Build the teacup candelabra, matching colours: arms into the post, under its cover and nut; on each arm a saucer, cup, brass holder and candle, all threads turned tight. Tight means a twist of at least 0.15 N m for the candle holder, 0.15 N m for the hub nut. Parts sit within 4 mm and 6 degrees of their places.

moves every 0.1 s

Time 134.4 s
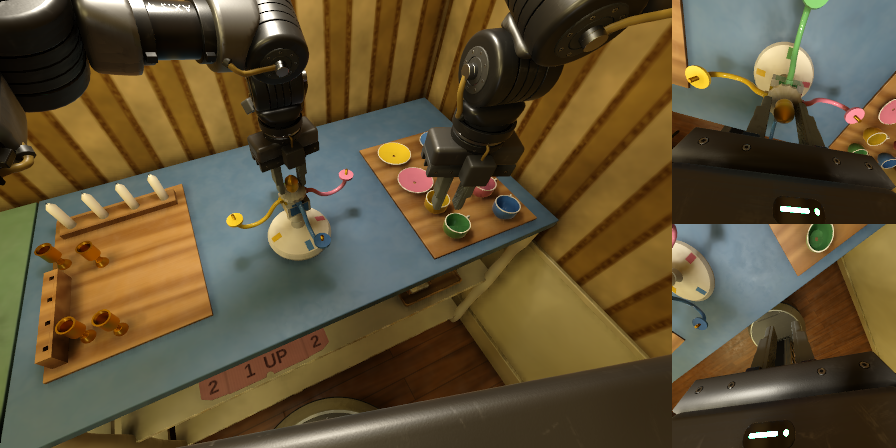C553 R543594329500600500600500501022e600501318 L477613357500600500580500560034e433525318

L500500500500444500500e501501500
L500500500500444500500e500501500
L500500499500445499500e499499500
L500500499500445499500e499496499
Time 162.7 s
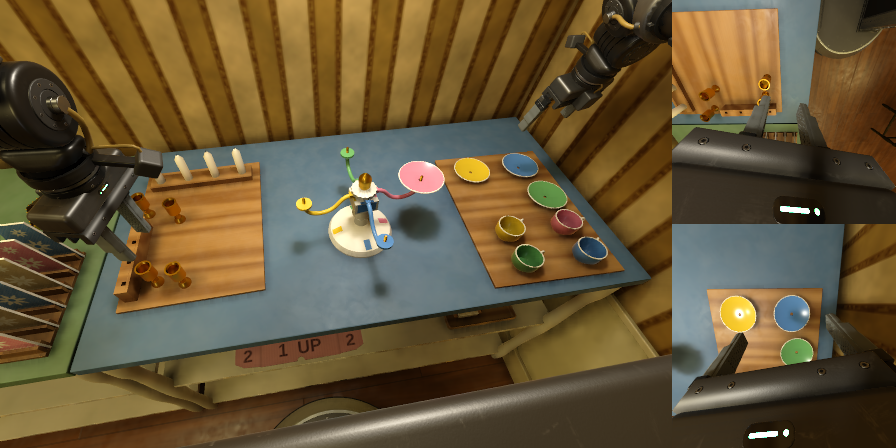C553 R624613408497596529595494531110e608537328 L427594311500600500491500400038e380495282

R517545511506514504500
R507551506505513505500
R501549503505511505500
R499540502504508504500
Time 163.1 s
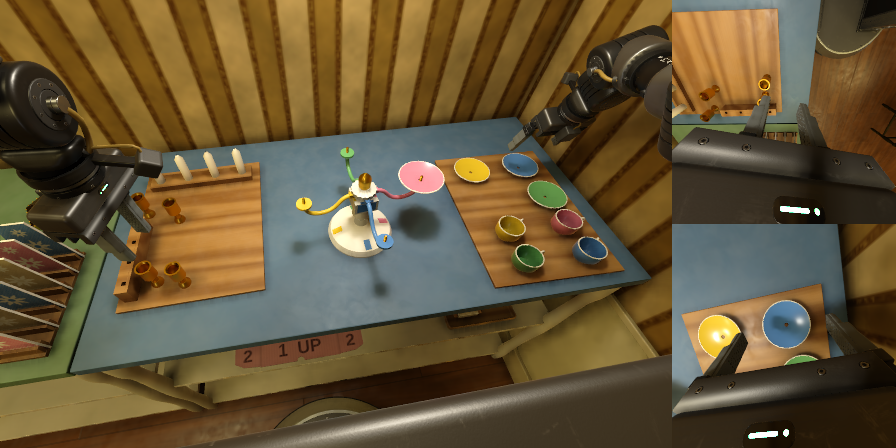C553 R628634410496593536599499514110e610552327 L427594311500600500491500400038e380495282

R498526501503505502500
R498512500
hold
hold
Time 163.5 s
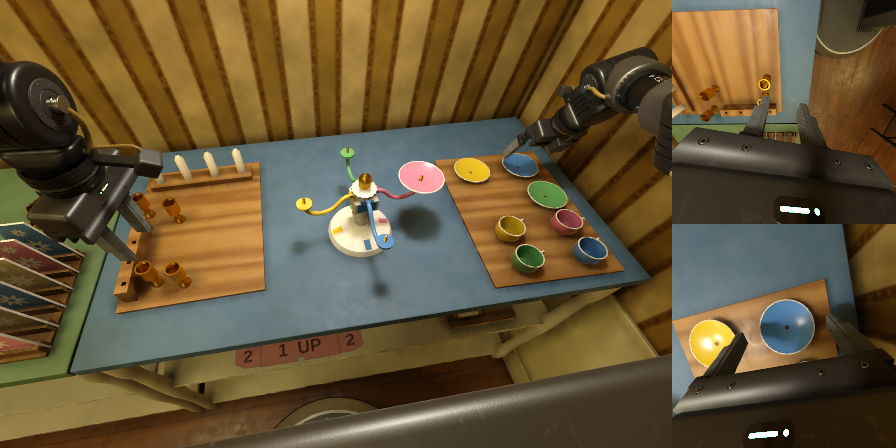C553 R627638411497593538599499510110e612556326 L427594311500600500491500400038e380495283

hold
R500510501
R500520501
R500524501
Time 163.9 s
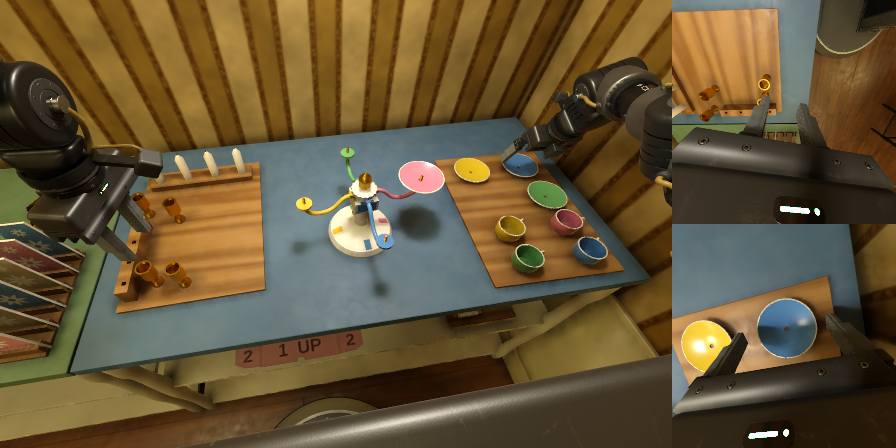C553 R628644411496593537599500511110e610560327 L427594311500600500491500400038e380495283

R500521500
R500515500
R500509500
R500504500
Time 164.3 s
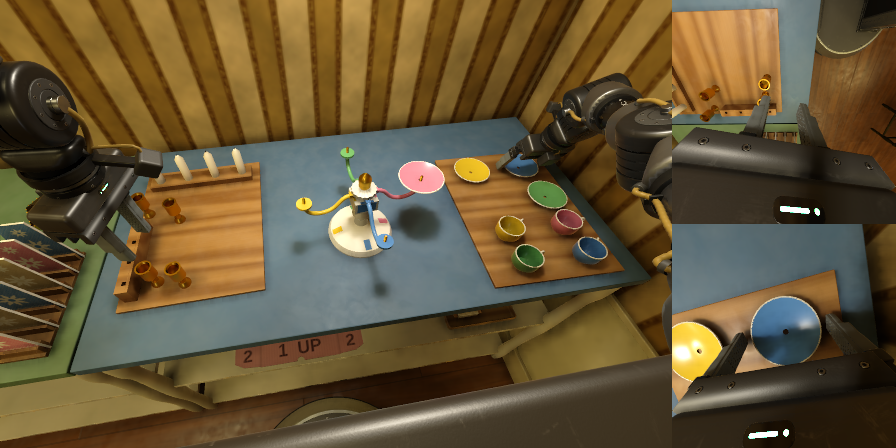C553 R627649411496593537599500511110e606565328 L427594311500600500491500400038e380495283

hold
R500500500
R500500500500500500460
R500499500500500500460
R500499500500500500460
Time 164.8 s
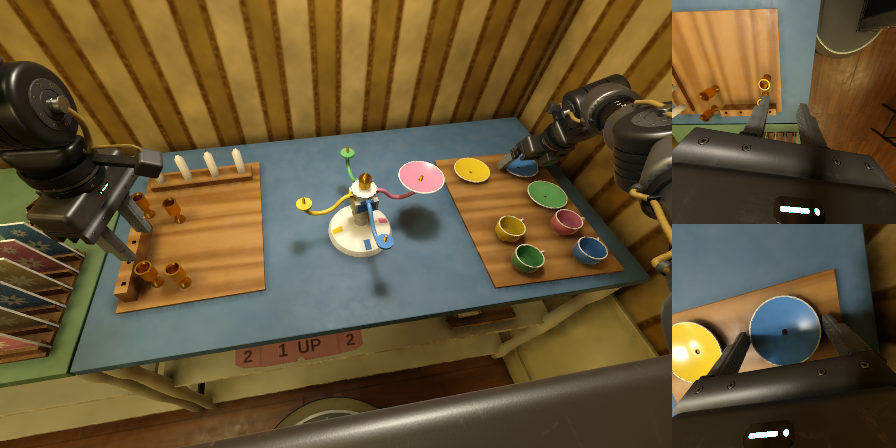C553 R628650411496593537599500511095e606566328 L427594311500600500491500400038e380495283

R499500500500500500460
R500500500500500500490
R500500500500500500490
R500500500500500500490
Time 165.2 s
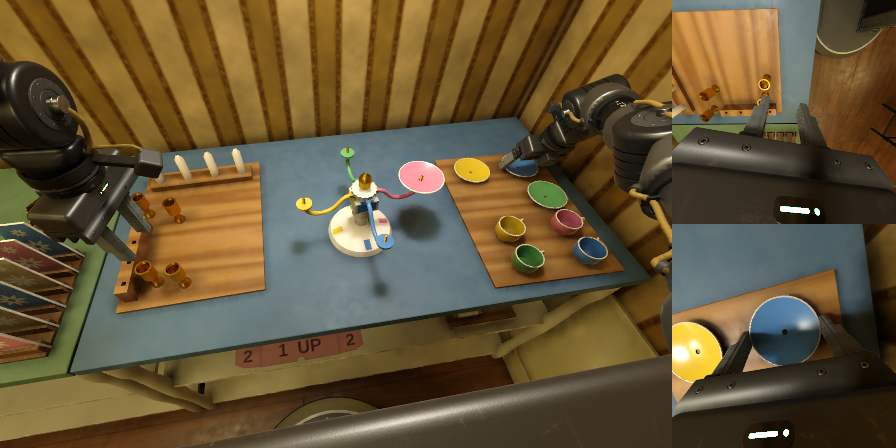C553 R628650411496593537599500511093e606566328 L427594311500600500491500400038e380495283

hold
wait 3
R500485500
R500468499499498500500
R500454498497491498500
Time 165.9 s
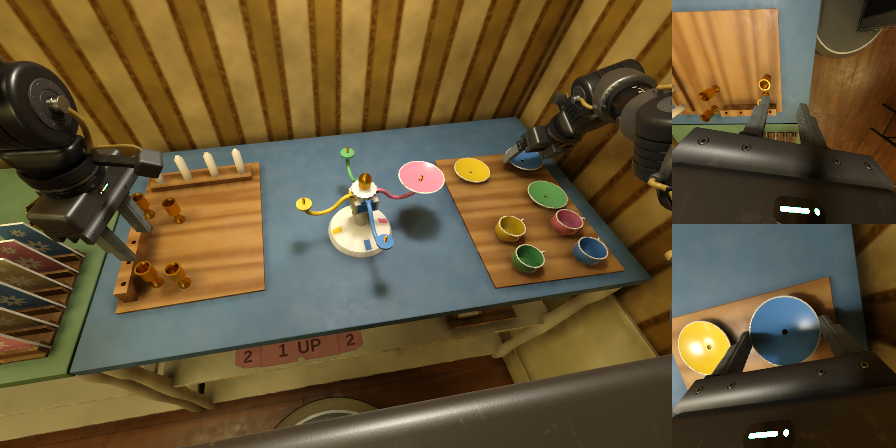C553 R627641411496593537599499513093e608561328 L427594311500600500491500400038e380495282

R498449497496483496500
R495447496495478496500
R491449492494476496500
R480456483494473496500
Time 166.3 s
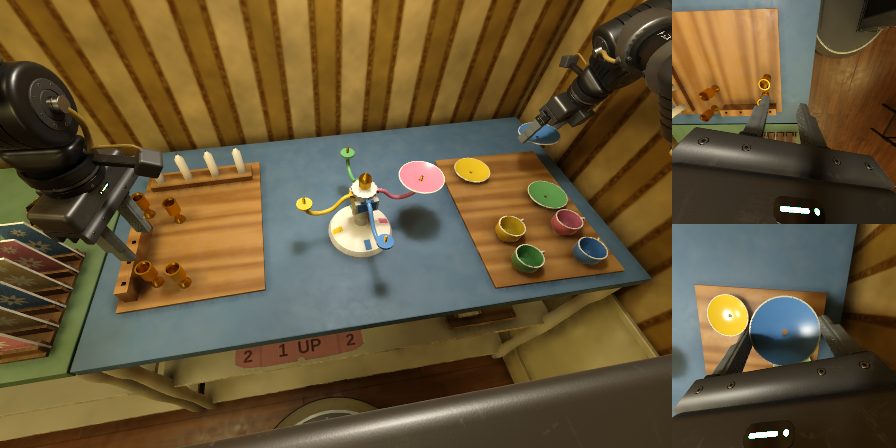C553 R625620408491596528589495544093e606546329 L427594311500600500491500400038e380495282

R470466473494471496500e513463489
R462477467495471497500e519473485
R458485465495473499500e522482483
R455491464496474500500e521485483
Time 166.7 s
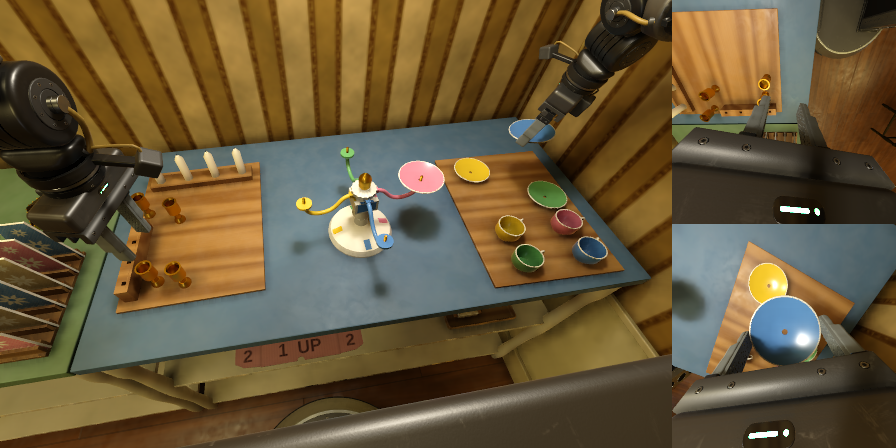C553 R609611395486598517565496576093e614534323 L427594311500600500491500400038e380495283

R455495464496476500500
R454497463496476500500
R455497463497476501500
R455497463497476502500
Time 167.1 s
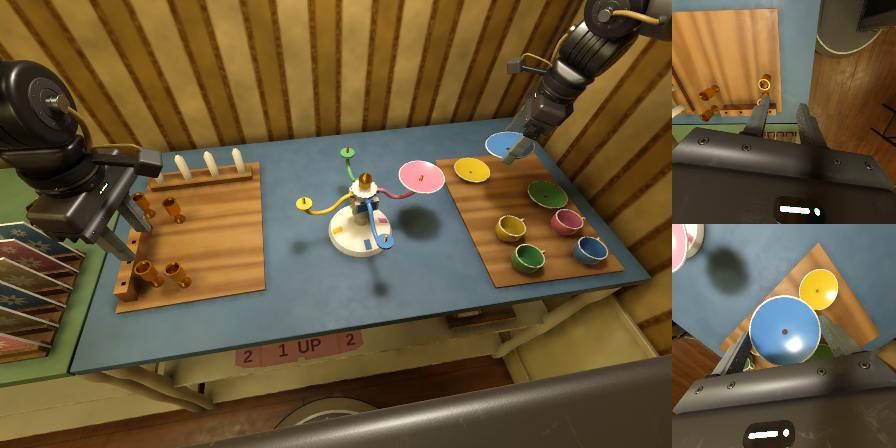C553 R590609380482598507534500594093e620529318 L427594311500600500491500400038e380495282

R455497464497477503500
R455498464497477504500
R455498464498477504500
R454497464498477505500
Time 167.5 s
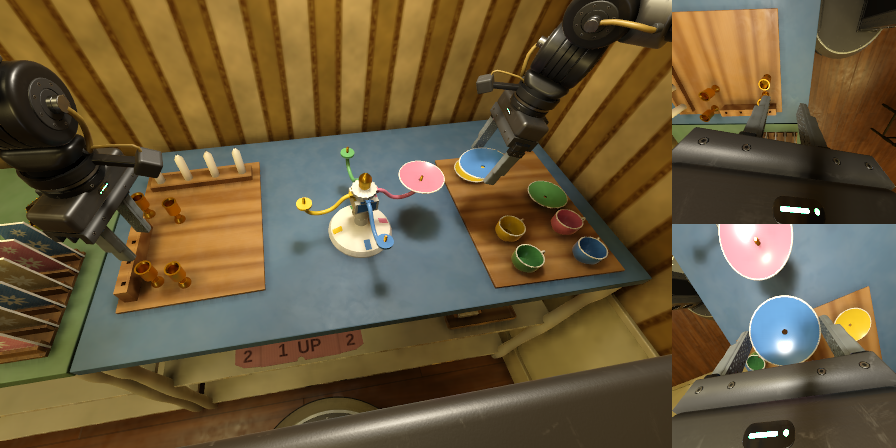C553 R571608365477597497501503600093e621528317 L427594311500600500491500400038e380495282

R454496464499477505500e493495504
R454497463499476505500e492495505
R454497464499477506500e490497507
R455497464499478507500
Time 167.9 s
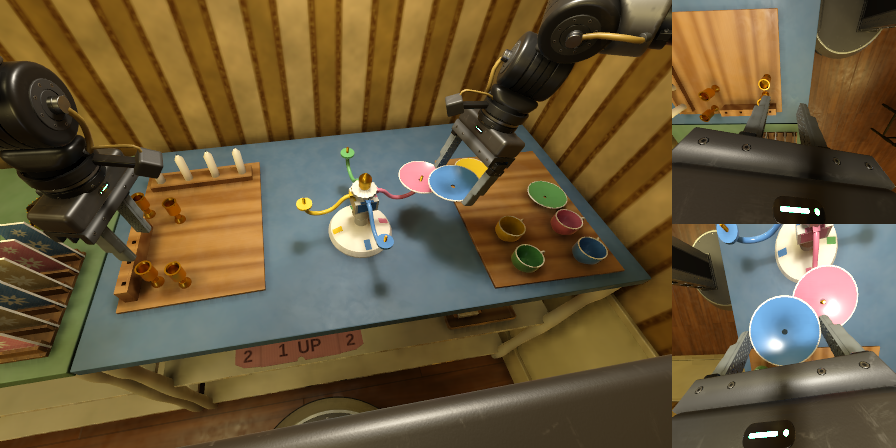C553 R552607350473595488468503595093e618526319 L427594311500600500491500400038e380495283

R456497465499478507500
R462497470499481507500
R470498476499485506500
R483499487500492503500
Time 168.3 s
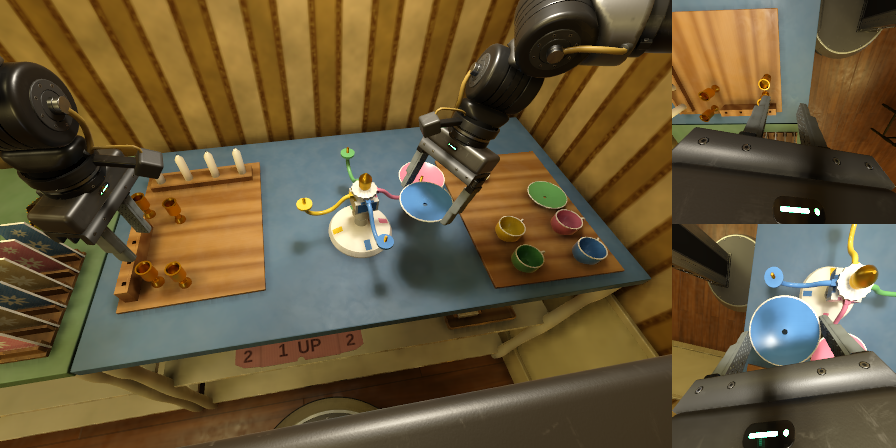C553 R538606339469593480445500583093e613527322 L427594311500600500491500400038e380495283

R493499495
hold
hold
hold
hold
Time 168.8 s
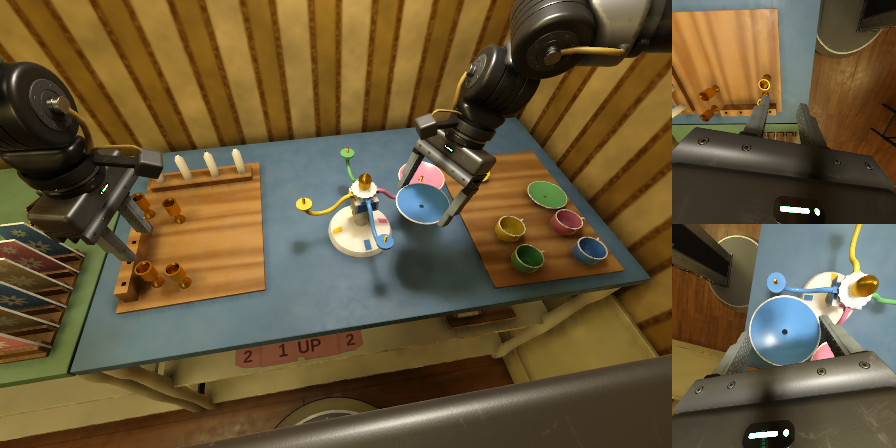C553 R537606338469593480444500583093e612526323 L427594311500600500491500400038e380495283

R490502493
R481505486
R476506483
R476506484e484502509
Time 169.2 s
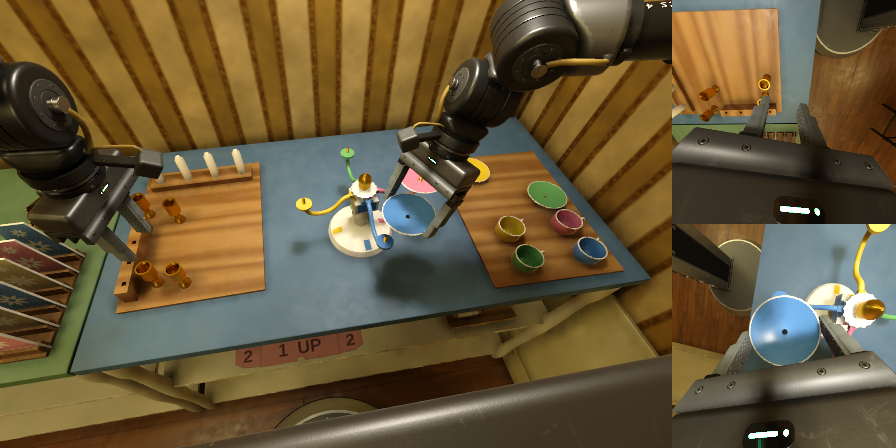C553 R529608333469593480444500583093e609528326 L427594311500600500491500400038e380495283

R476505484e484500509
R478506484e484502509
R484507488e488504507
R490508493
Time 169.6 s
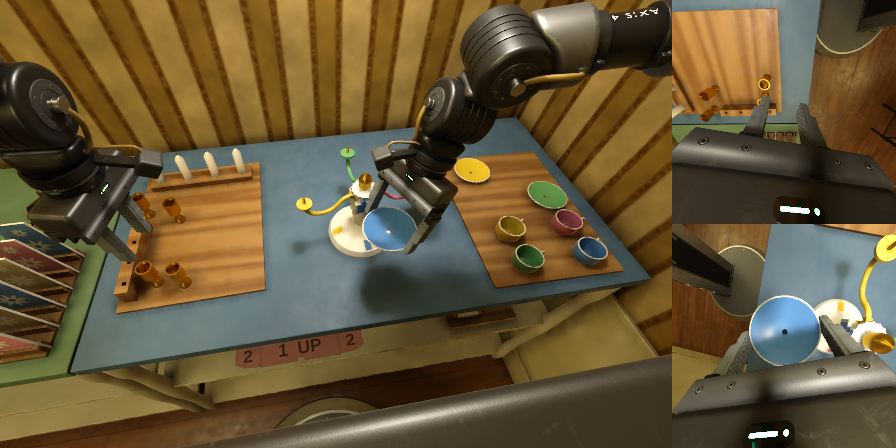C553 R521610328469593480444500583093e602528329 L427594311500600500491500400038e380495283

R496507497
R499507499
R501510500
R501513500
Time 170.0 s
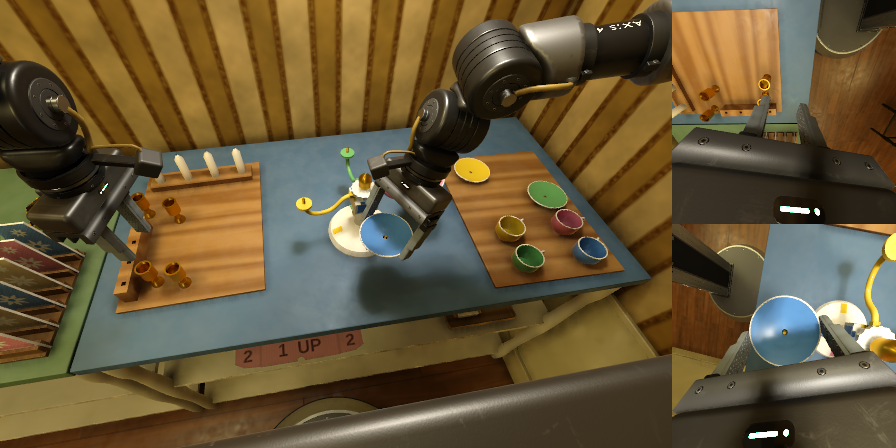C553 R521614327469593480444500583093e601531330 L427594311500600500491500400038e380495283

R500509500
hold
hold
R500500500500500500511
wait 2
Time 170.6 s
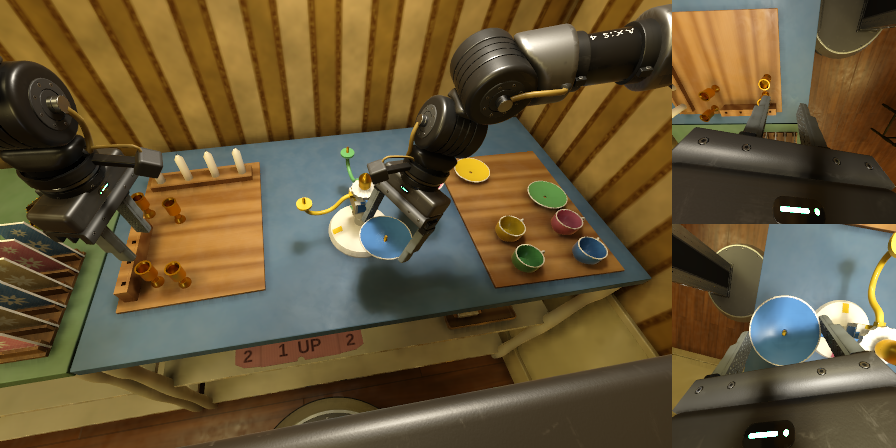C553 R521616327469593479444500583094e601532331 L427594311500600500491500400038e380495282

hold
R500497500
R500482500500501500500
R503467501500503499500
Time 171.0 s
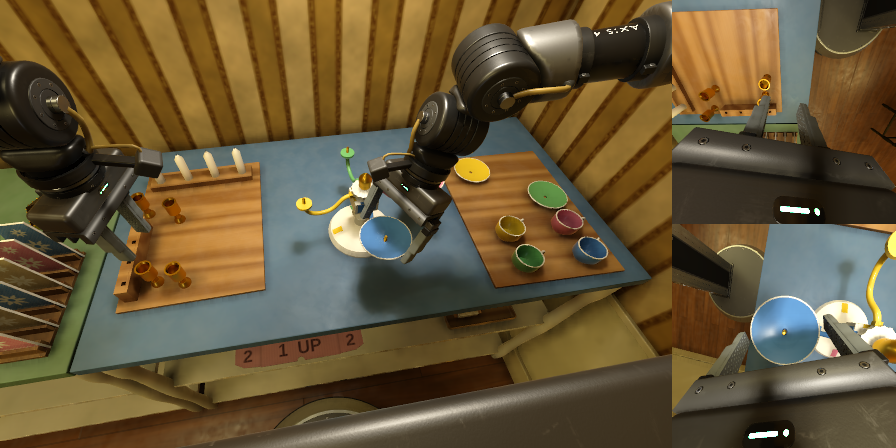C553 R521613327469593480445500583104e601530330 L427594311500600500491500400038e380495282

R519470509498510496500
R537480517497516493506
R549491523496519493500e528491481
R552497526496518493500e527494482
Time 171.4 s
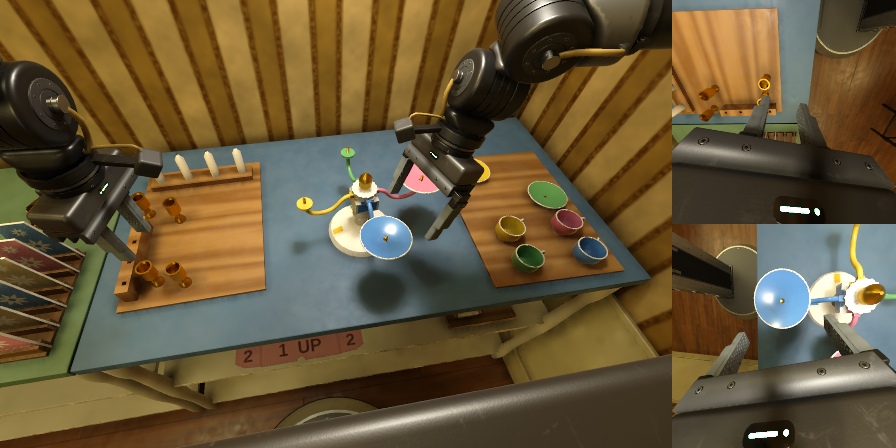C553 R534604334472594482463506593110e610524324 L427594311500600500491500400038e380495283

R552500526497518493500e525497483
R552500526498518493500
R551501525498518493500
R551501525498518494500
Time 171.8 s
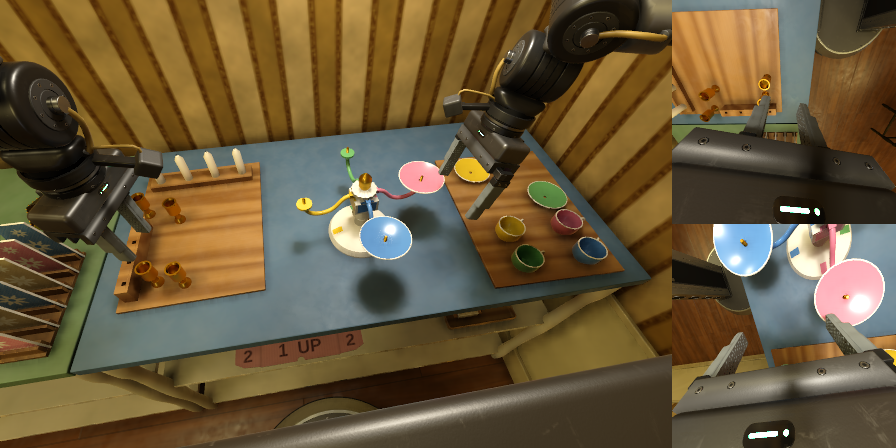C553 R556604344476596485489513599110e620524317 L427594311500600500491500400038e380495283

R552501526498518494500
R552501526498518493500e507492491
R553501526499518493500e503489493
R551500526499518494500
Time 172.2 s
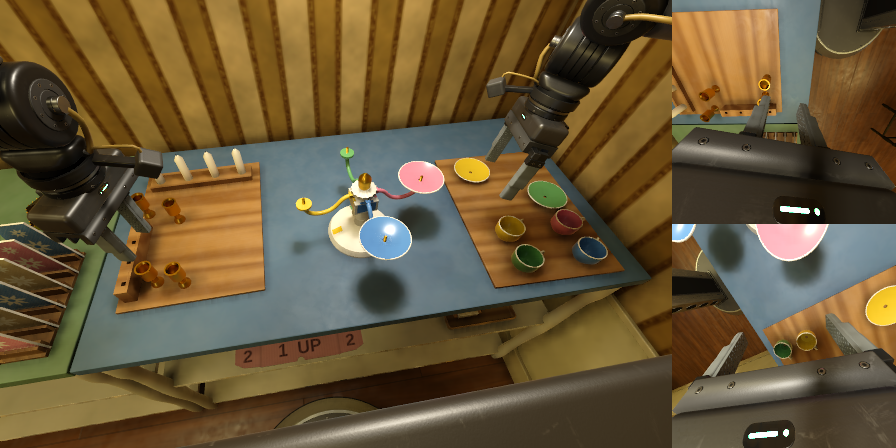C553 R578604355481597488517516597110e624522312 L427594311500600500491500400038e380495282

R552500526499518494500
R552500527500518494500
R552501527500518494500
R553501527500518494500
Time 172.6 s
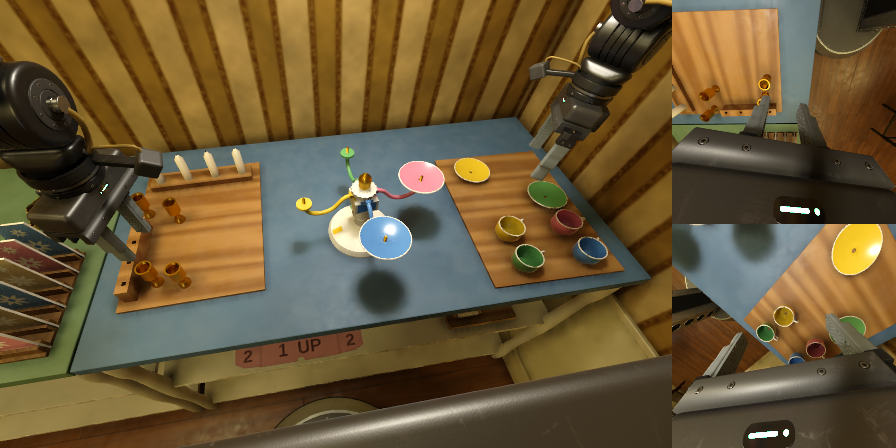C553 R600604366485598491543515589110e623523313 L427594311500600500491500400038e380495282

R552502526500519494500
R551505526500520494500
R550511526500521493500
R547519525501522493500
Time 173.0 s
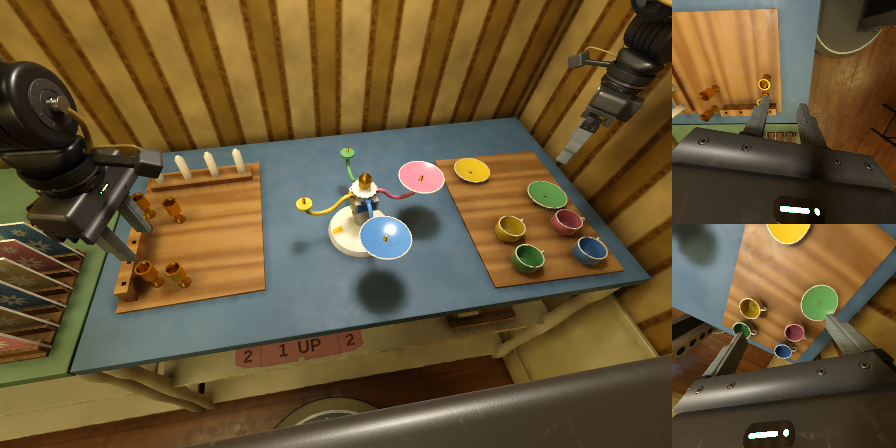C553 R622606376490599494568512572110e616527321 L427594311500600500491500400038e380495283

R539532521502523494500
R529544516502524494500
R516553509502522494500
R506555504502519495500
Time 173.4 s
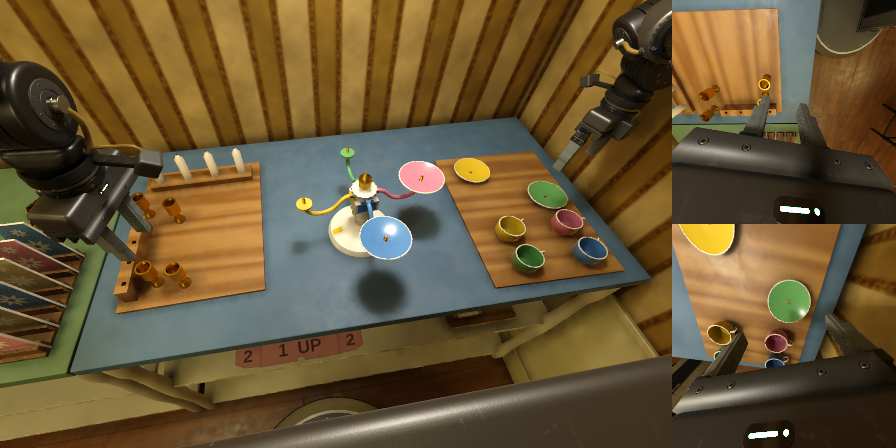C553 R634623382496600498589504545110e610543327 L427594311500600500491500400038e380495282

R502548502502516497500
R501538501502512497500
R499522501501507498500
hold
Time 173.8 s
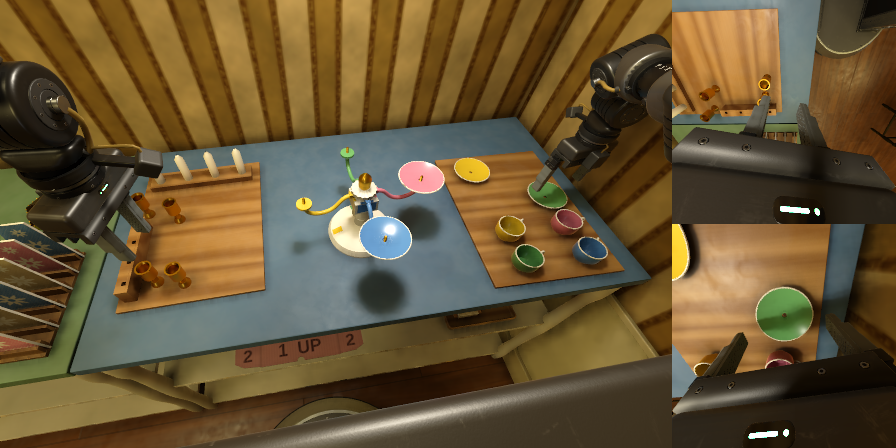C553 R635639382500600500596500528110e611553327 L427594311500600500491500400038e380495282

hold
hold
R500510500
R501520501
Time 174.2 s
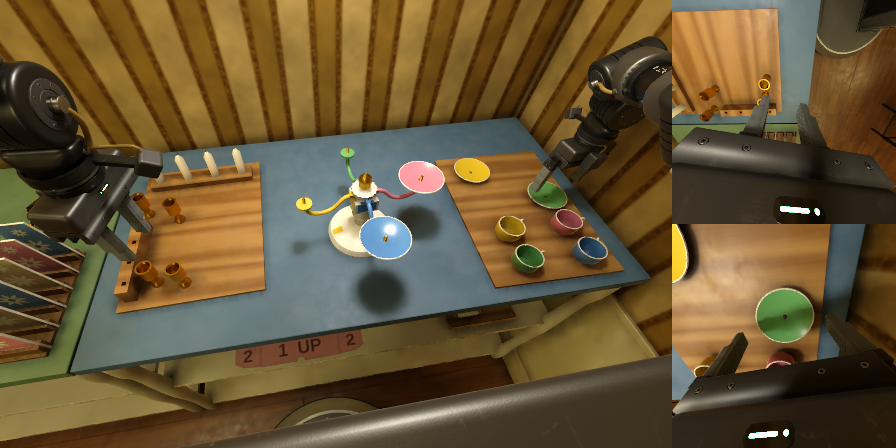C553 R635640383500600500596500528110e611554327 L427594311500600500491500400038e380495283

R501524501
R500521501
R500516500
R500510499
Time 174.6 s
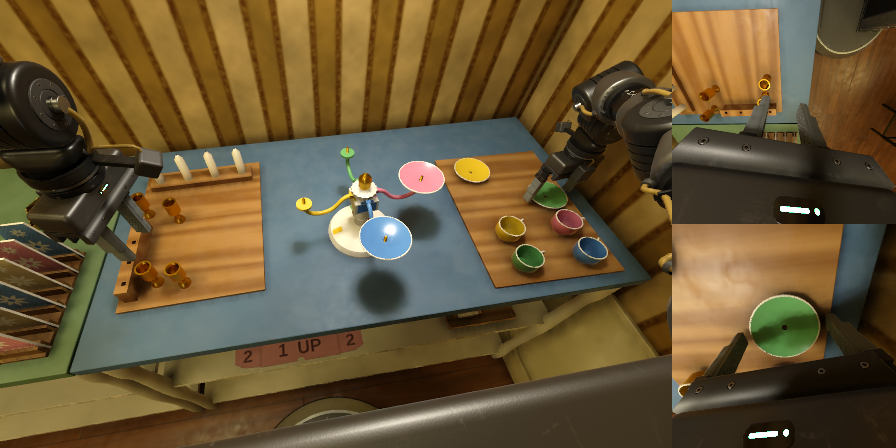C553 R635649383500600500596500528110e607561329 L427594311500600500491500400038e380495282

hold
hold
hold
R500500500500500500460
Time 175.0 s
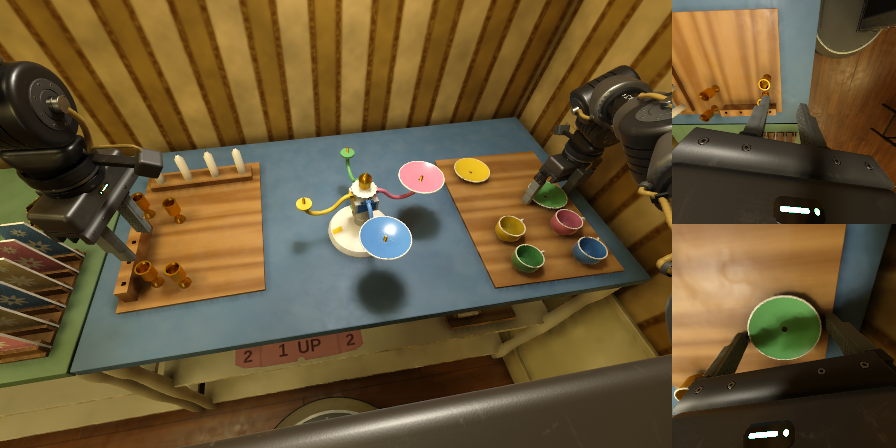C553 R635650383500600500596500528110e607562328 L427594311500600500491500400038e380495282

R500500500500500500460
R500500500500500500460
hold
hold
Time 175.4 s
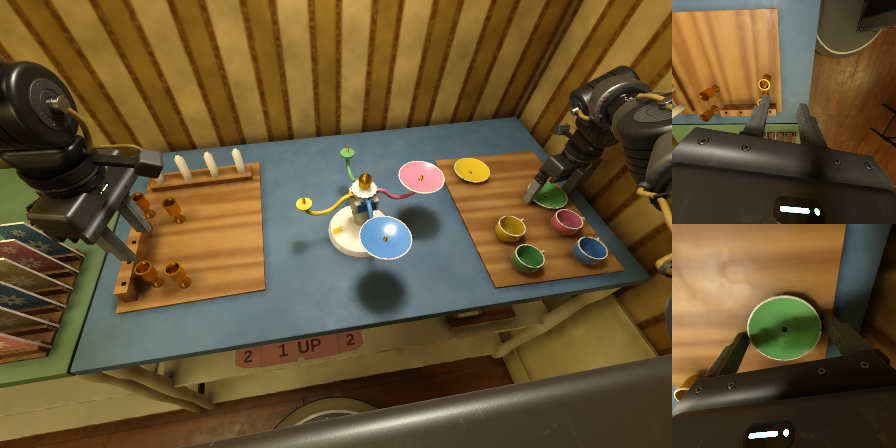C553 R635650383500600500596500528099e607562329 L427594311500600500491500400038e380495283

R500499500500500500460
R500499500500500500460
R500499500500500500490
R500500500500500500490
